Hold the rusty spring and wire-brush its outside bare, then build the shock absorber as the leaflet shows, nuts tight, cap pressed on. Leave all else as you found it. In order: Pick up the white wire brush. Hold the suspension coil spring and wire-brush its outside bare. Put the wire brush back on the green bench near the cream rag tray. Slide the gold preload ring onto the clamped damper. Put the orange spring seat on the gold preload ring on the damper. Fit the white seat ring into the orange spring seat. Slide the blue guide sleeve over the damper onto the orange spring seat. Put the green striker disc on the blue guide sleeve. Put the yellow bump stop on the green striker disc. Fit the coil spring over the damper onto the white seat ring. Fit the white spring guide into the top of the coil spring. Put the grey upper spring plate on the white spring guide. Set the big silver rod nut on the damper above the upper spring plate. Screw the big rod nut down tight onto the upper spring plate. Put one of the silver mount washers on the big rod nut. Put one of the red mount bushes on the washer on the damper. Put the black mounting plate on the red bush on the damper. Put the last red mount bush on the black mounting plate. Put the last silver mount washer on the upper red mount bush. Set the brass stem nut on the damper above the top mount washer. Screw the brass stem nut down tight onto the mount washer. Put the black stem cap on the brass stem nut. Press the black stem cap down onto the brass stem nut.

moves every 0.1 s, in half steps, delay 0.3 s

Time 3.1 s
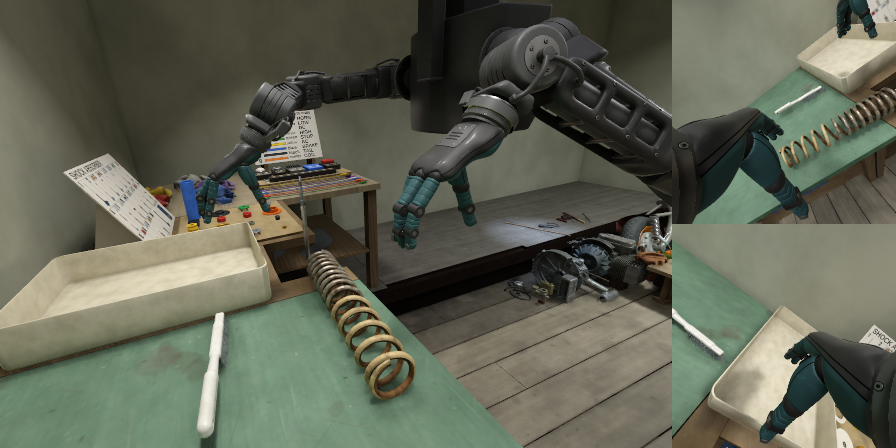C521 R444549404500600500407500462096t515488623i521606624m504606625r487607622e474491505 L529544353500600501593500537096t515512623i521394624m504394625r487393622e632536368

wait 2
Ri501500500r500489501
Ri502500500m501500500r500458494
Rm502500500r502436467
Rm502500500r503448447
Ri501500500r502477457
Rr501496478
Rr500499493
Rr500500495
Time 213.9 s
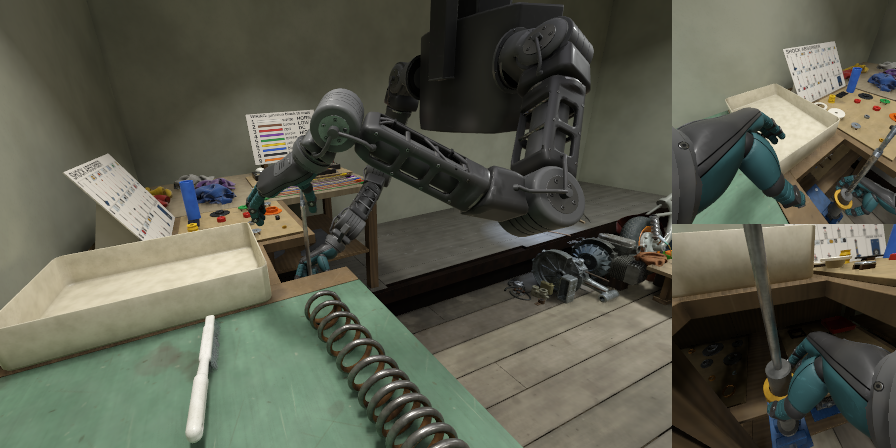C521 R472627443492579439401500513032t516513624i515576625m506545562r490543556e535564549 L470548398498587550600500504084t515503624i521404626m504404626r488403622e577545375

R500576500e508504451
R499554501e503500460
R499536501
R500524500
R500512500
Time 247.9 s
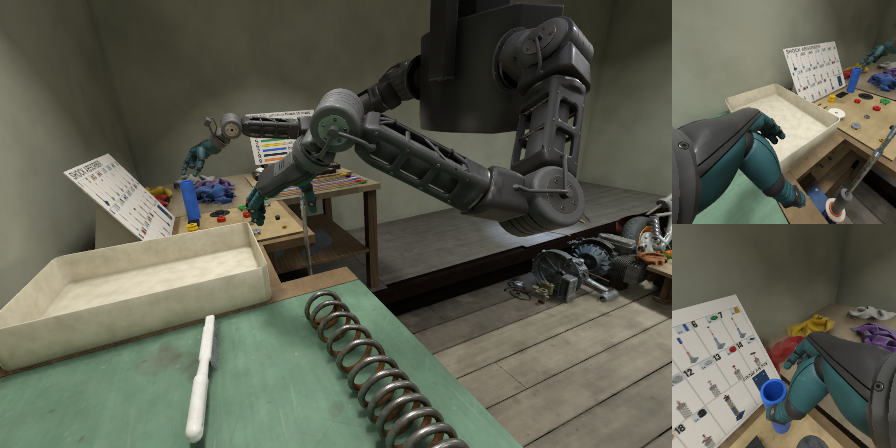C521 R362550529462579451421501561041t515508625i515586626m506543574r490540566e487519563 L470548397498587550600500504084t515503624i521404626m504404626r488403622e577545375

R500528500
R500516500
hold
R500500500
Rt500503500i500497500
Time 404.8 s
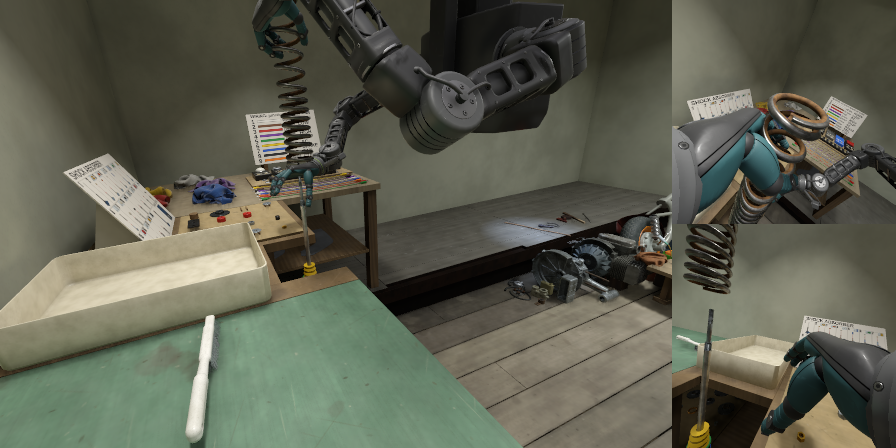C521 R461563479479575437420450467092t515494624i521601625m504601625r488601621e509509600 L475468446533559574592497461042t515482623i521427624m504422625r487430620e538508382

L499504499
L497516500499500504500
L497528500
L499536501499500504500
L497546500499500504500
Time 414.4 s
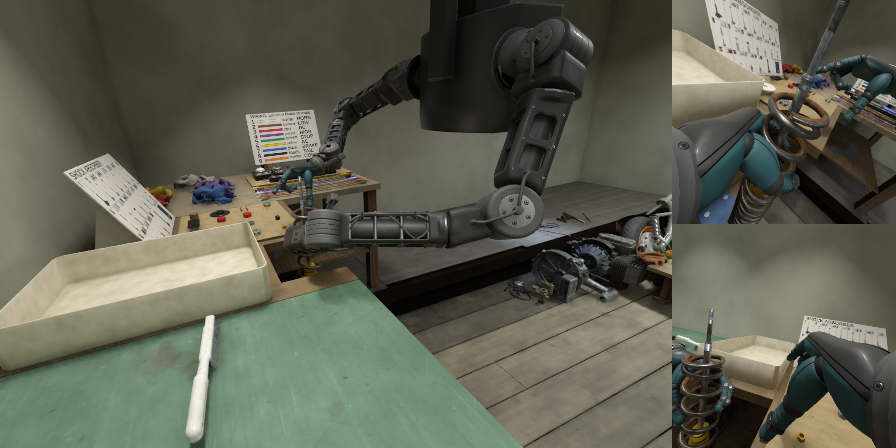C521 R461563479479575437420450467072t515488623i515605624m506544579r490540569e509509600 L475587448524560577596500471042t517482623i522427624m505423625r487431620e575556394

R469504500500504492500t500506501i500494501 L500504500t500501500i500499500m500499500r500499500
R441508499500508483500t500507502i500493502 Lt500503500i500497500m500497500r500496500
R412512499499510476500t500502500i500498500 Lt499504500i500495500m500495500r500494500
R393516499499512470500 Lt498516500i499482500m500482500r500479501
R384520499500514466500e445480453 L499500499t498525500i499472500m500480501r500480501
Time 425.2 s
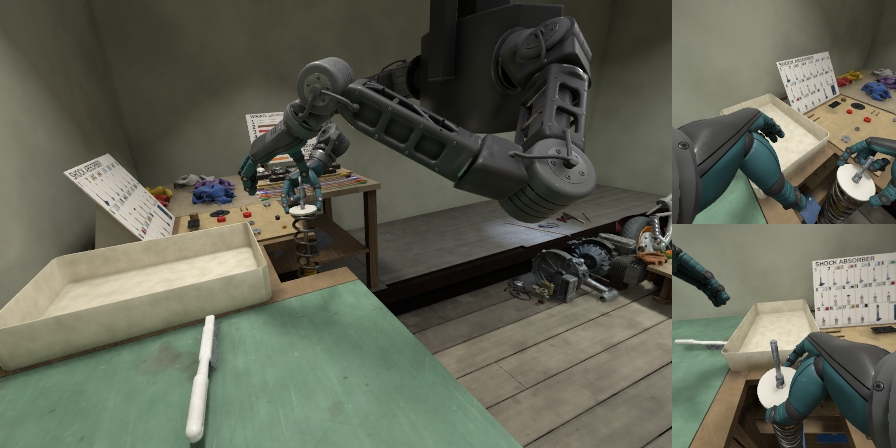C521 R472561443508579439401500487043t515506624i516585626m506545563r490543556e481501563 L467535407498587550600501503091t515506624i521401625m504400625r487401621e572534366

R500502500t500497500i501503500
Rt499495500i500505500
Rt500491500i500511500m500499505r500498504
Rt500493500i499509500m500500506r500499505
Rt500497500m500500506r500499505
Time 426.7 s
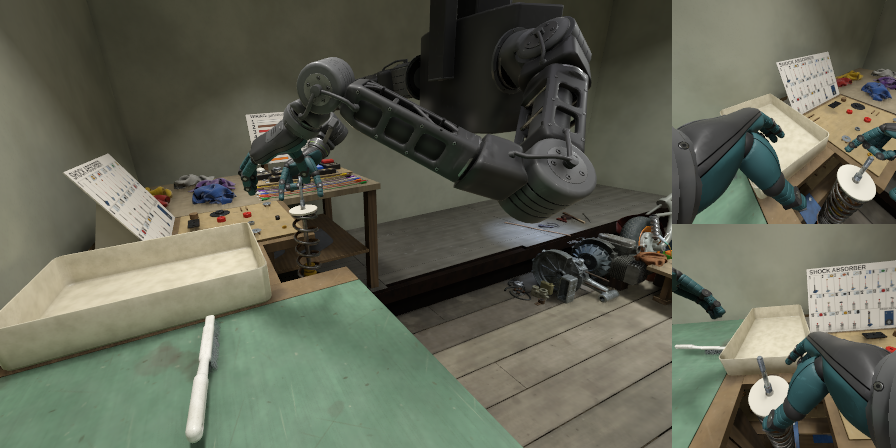C521 R471552451508579439401500488058t515497624i515597626m506543574r490541566e484496573 L467535407498586550600501503091t515506624i521401625m504400625r487401621e572534366

hold
hold
R499500499
Rt500499500i500501500
Rt500496500i500504499
Rt500493499i500506498
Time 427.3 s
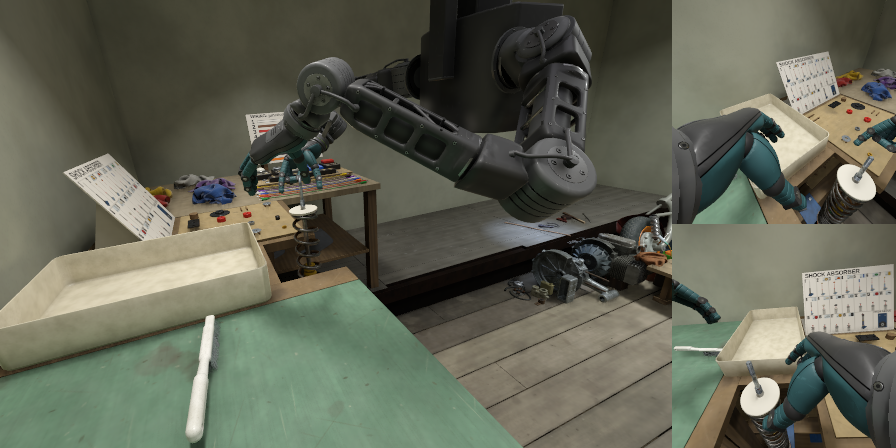C521 R471550454508579439401500488058t515497624i515597626m506543574r490541566e485494576 L467535407498587550600501503091t515506624i521401625m504400625r487401621e572534366

Rt500493499i500507498
Rt500495499
hold
hold
hold
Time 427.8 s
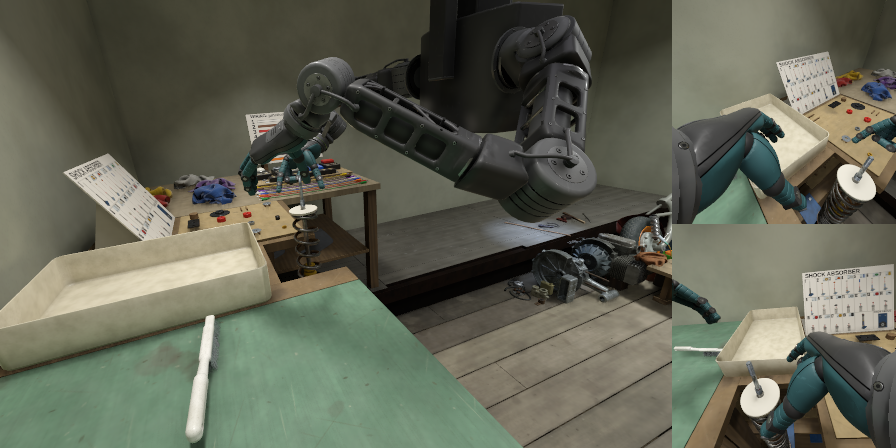C521 R471550454508579439401500488071t515488623i515606623m506543574r490541566e485494576 L467535407498587550600501503091t515506624i521401625m504400625r487401621e572534366

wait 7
R489504511t500505501i500490502
R477508525503502500500t500511501i500481497
R454516548506504500500t500514501i500483496
R436522566506506500500t500512498i500486487
R423526581508508500500t500511492i501488485e531488551
R417528587508508500500t501512485i501490489e529484544
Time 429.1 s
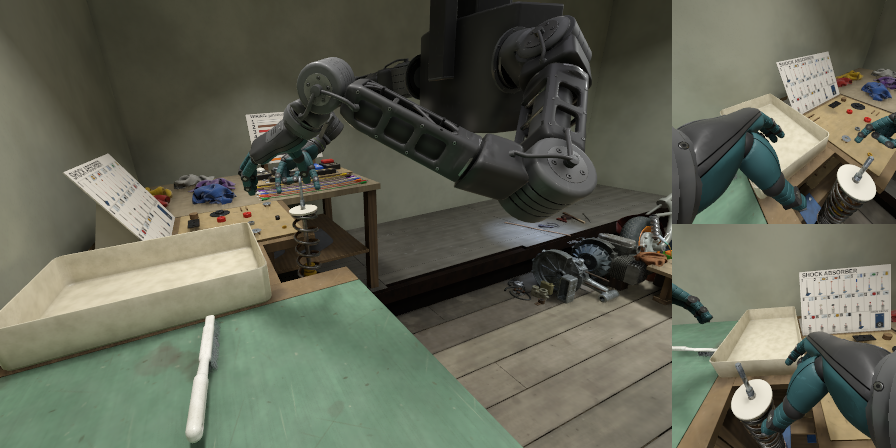C521 R465552459507580440401500489052t515498624i515588622m506543574r490541566e488493580 L467535407498587550600501503091t515506624i521401625m504400625r487401621e572534366

R413526588508508500500t501510485i501497495
R413528588510508499500t500508490
R414528590510508499500t499503499i500497499m500500499
R414528590508508500500t500502498i500499500m500500501
R413528588510508502500t500500499i500498499m501500500e508490511
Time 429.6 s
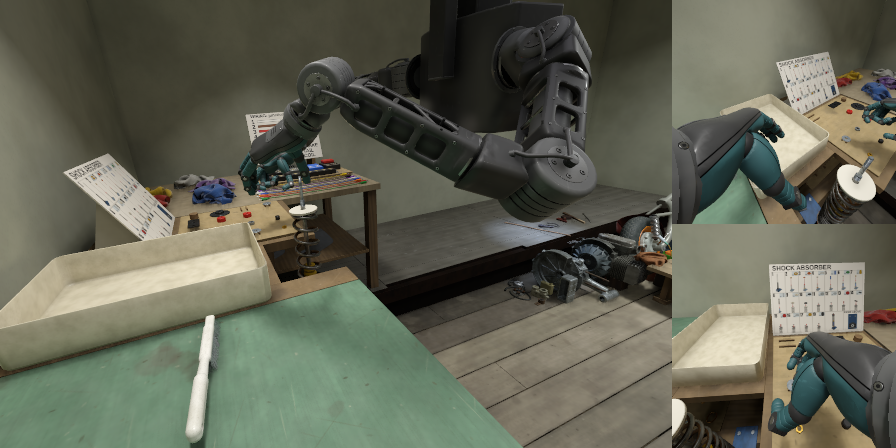C521 R443559483503584447400501496029t516516608i516576608m506543574r490541566e495491591 L467535407498587550600501503091t515506624i521401625m504400625r487401621e572534366

R414530587510508502500t501505498i501496499m500500498r500500498e500492500
R414528587508508500500t500501499i500499500m500500499r500500501e496498496
R416530588508508500500i500501500m500500501r500500501e493498493
R413528588510508502500i499503501
R413526588510508502500m500500501
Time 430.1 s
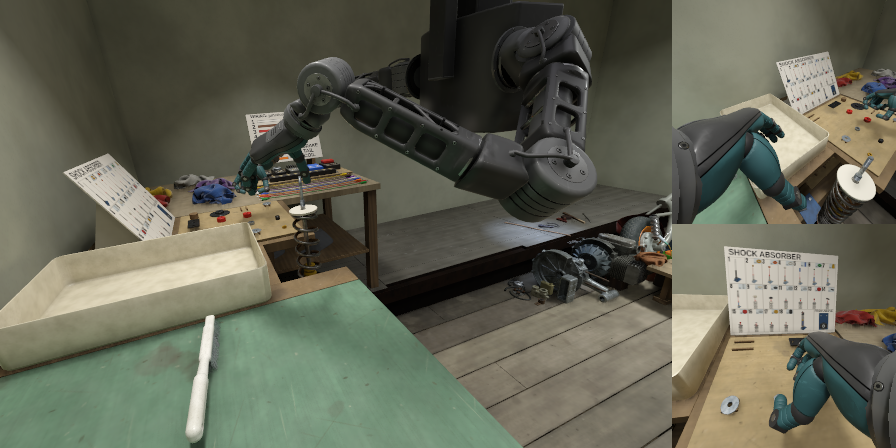C521 R419568507500589454400502503023t516520607i517572607m506544573r490541565e497489594 L467535407498587550600501503091t515506624i521401625m504400625r487401621e572534366

R414528587511508500500
R414528587510508499500
R418526583508506500500e472512460
R428524576507506501500e475516460
R447516555507506501500e485522470
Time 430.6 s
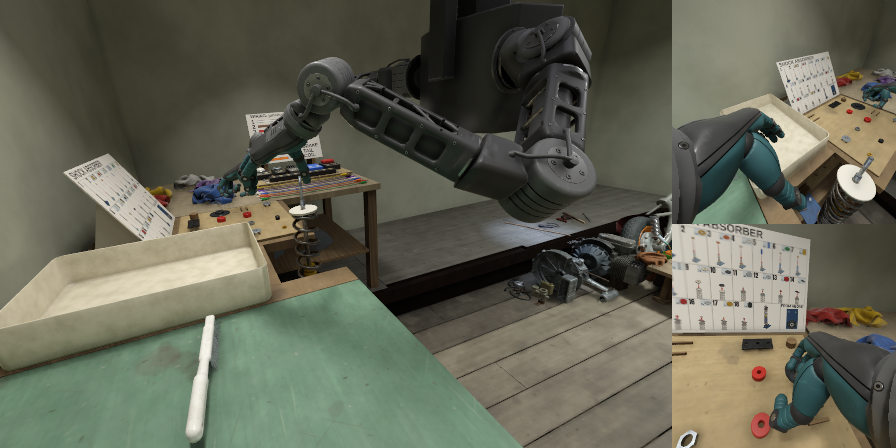C521 R396575531497592462401501510025t516519607i516575608m506543575r490541566e492491587 L467535407498587550600501503091t515506624i521401625m504400625r487401621e572534366

R467510532e492520480
R486506514
R496502504
hold
hold
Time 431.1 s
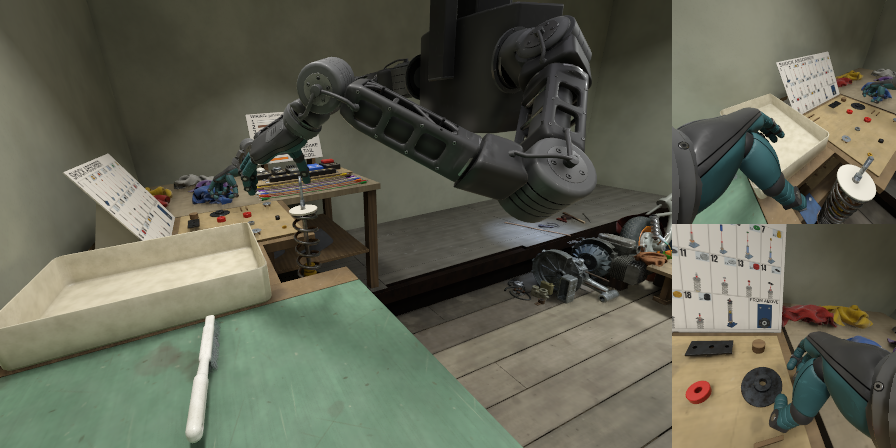C521 R383580544496594466401500514025t516519607i516575608m506543575r490541566e488495580 L467535407498587550600501503091t515506624i521401625m504400625r487401621e572534366

R496506490
R493516479
R490526465
R489532457
R492534466
R495532480
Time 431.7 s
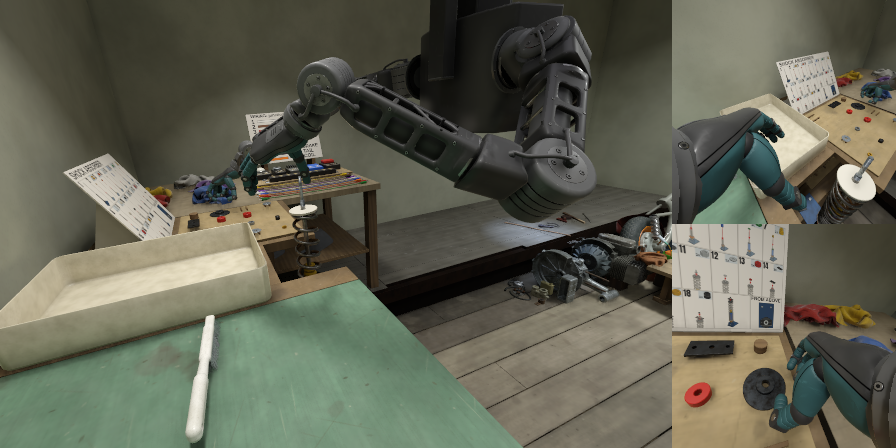C521 R382583540496594466401500514025t516519607i516575608m506543575r490541566e486498576 L467535407498587550600501503091t515506624i521401625m504400625r487401621e572534366

R497528494
R499522499
R500512500
R500506500
hold
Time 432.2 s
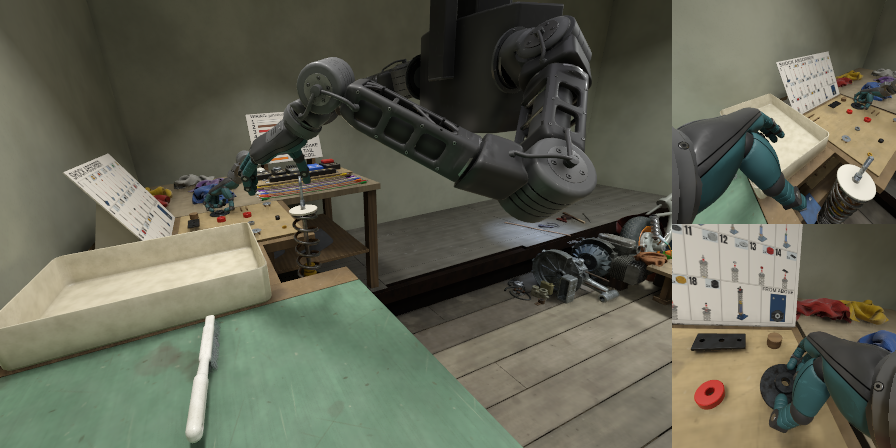C521 R381590535495594466401500514025t516518606i516575608m506543575r490541566e484503570 L467535407498587550600501503091t515506624i521401625m504400625r487401621e572534366

Rt500501500
hold
hold
Rt500505500i500495500
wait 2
Ri501496500
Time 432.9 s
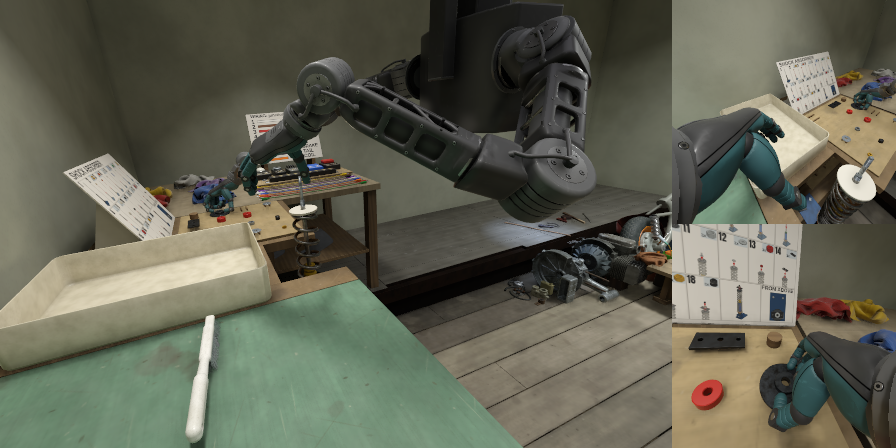C521 R380591535495594466401500514024t517520606i516574607m506543575r490541566e484504569 L467535407498587550600501503091t515506624i521401625m504400625r487401621e572534366

Ri501496501
Rt500502501i501496501
Rt500503500i500495500
Rt500503500i499501500
Rt500505499i501495498m500500499r500500499
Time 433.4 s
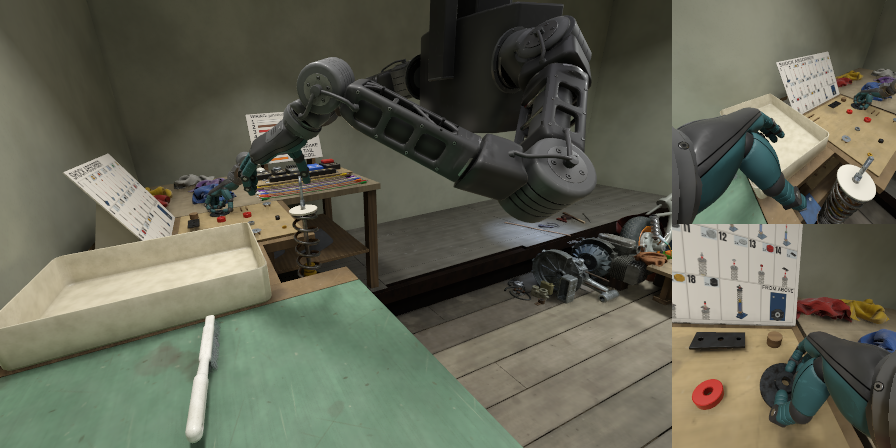C521 R380591535495594466401500514016t517524606i518566608m506543574r490541566e484504569 L467535407498587550600501503091t515506624i521401625m504400625r487401621e572534366

Rt500510497i502490495m500500497r500500497
R503502500t501514495i503484493
R503490500t500514495m500500497r500500497
R504474499t501515494i503483492m500500497r500500497
R509452489501496499500t500514494i502485492m500500497
R520440478503490497500t500513495i502486493m500500497r500500497e503448528
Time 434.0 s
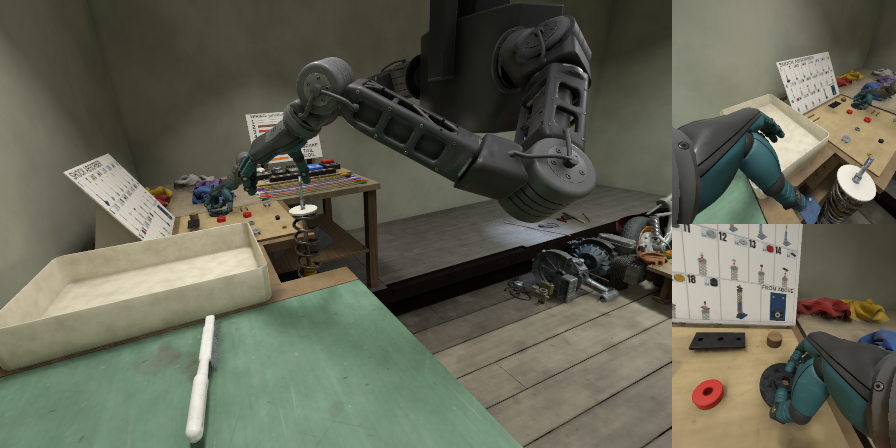C521 R381590535496594466401501514014t518526607i518566608m506543571r490541563e484503570 L467535407498587550600501503091t515506624i521401625m504400625r487401621e572534366

R539442457501482496500t500514494i502485492m500500497r500501497e508444531
R559450440503476492500t500516493i503484491m500500497e511456531
R567454431503472492500m500500497r500501497e511468528
R566456430503472492500m500500497e510474521
R566456430504472490500r500501498e506474514
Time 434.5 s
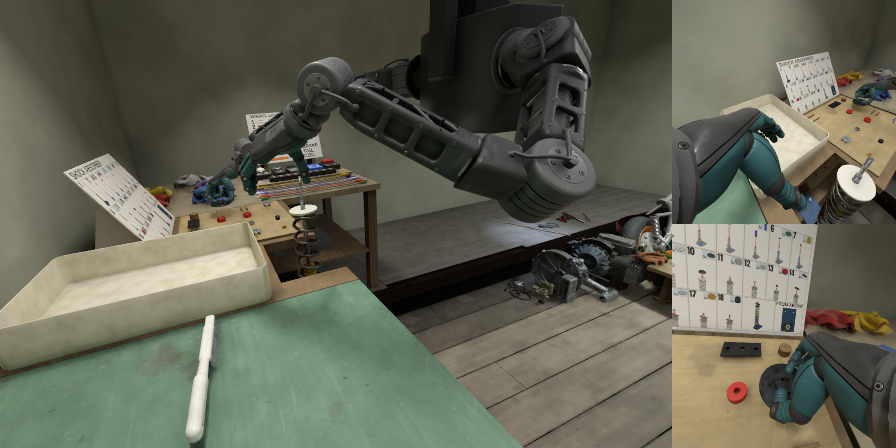C521 R387578528501594467400503504014t518526607i517566608m506544567r490541559e485493576 L467535407498586550600501503091t515506624i521401625m504400625r487401621e572534366

R566454427504472490500
R566454427503472492500m500501499r500501499
R566454430503472492500
R566456430503474492500
R564456429501476493500e494474489
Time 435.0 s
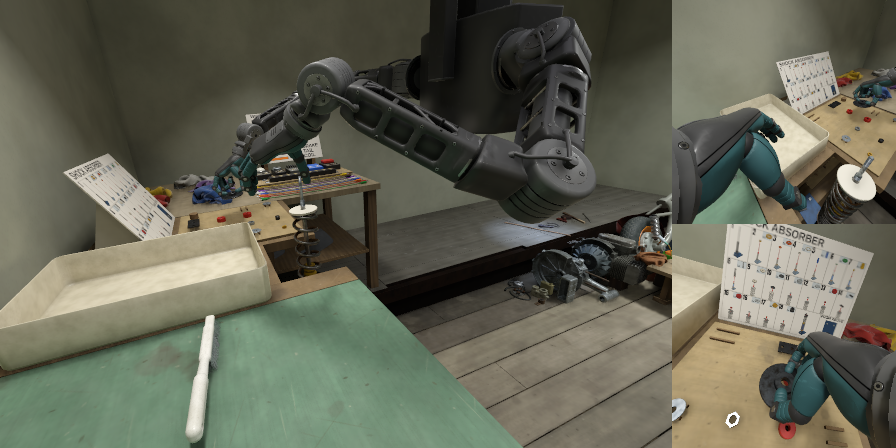C521 R408565507517595474403511477014t518526607i517566608m506544564r490543556e488485581 L467535407498587550600501503091t515506624i521401625m504400625r487401621e572534366

R566456427501478493500e493474484
R567456429501482496500e496480490
R570458431500486497500e496482490
R569458430497488500500e494476486
R569462430499492501500
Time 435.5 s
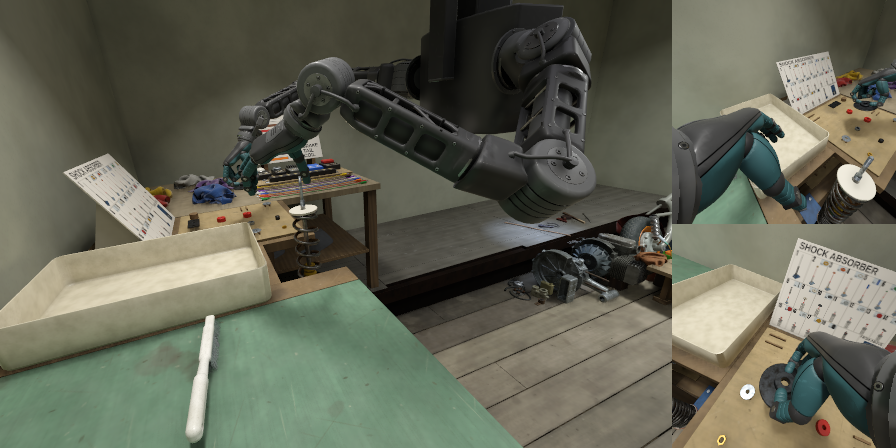C521 R427553488528594481411517457014t518526607i517566608m506545563r490543556e487479579 L467535407498587550600500503091t515506624i521401625m504400625r487401621e572534366

R569460430497496503500
R569460430494500506500
R570462431493504507500e493476476
R571462430493506507500e492472469
R573466429493506507500e489476463
